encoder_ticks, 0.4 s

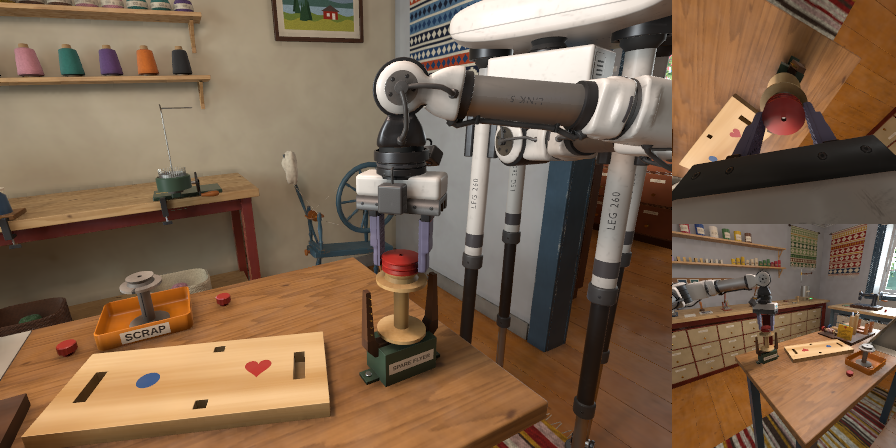R joints -55 96 79 108 81 99 108, 710 5 182, 0 0 -100, -30 95 0, 53. Torso joints 642. Base. Camera 1096 280 385, -66 -69 -30, -71 70 -5
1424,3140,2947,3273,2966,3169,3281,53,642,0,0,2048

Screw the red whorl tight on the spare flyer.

1424,3140,2947,3276,2967,3169,3289,80,642,0,0,2048
